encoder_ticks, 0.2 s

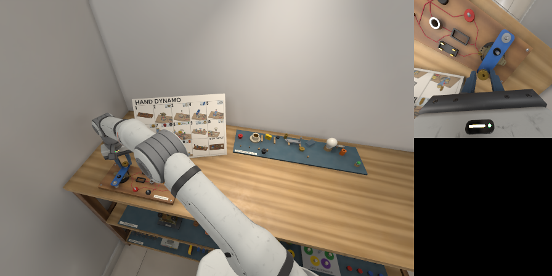R joints -61 65 49 0 67 -155, 414 640 65, 0 0 -100, -59 81 0, 31. Torso joints 556. Base. Camera 3 169 730, 69 16 -71, 23 -97 0
1354,2786,2603,2048,2806,282,31,556,0,0,2048

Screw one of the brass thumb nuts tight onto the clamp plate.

1354,2786,2602,2048,2806,145,31,556,0,0,2048
